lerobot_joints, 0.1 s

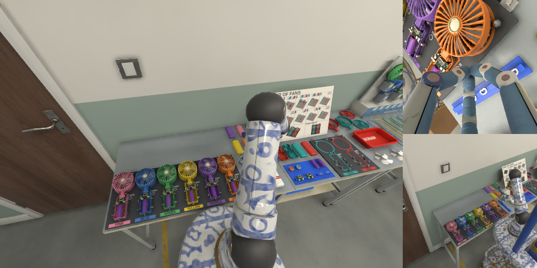R joints 17 43 -30 101 42 76 14, 424 -161 60, -8 56 -83, 11 -82 -56, 2, tips 0 -7 146, 9 4 147, -9 4 147. Torso joints 503. Base. Camera 41 134 730, 67 -14 -73, -20 -98 0
{"j1.pos": 17.1, "j2.pos": 43.3, "j3.pos": -29.8, "j4.pos": 101.3, "j5.pos": 41.7, "j6.pos": 75.9, "j7.pos": 13.5, "grip.pos": 1, "thumb_x.pos": 0.0, "thumb_y.pos": -7.3, "thumb_z.pos": 146.1, "index_x.pos": 8.8, "index_y.pos": 3.5, "index_z.pos": 147.0, "middle_x.pos": -8.9, "middle_y.pos": 3.6, "middle_z.pos": 146.9, "t1.pos": 503.3, "forward.pos": 0.0, "left.pos": 0.0, "turn_left.pos": 0.0}

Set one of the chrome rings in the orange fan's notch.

{"j1.pos": 16.2, "j2.pos": 47.5, "j3.pos": -27.6, "j4.pos": 91.3, "j5.pos": 38.2, "j6.pos": 80.5, "j7.pos": 13.4, "grip.pos": 0, "thumb_x.pos": 0.0, "thumb_y.pos": -5.7, "thumb_z.pos": 145.4, "index_x.pos": 4.3, "index_y.pos": 2.2, "index_z.pos": 144.9, "middle_x.pos": -4.3, "middle_y.pos": 2.2, "middle_z.pos": 144.8, "t1.pos": 503.3, "forward.pos": -0.1, "left.pos": -0.1, "turn_left.pos": 0.0}
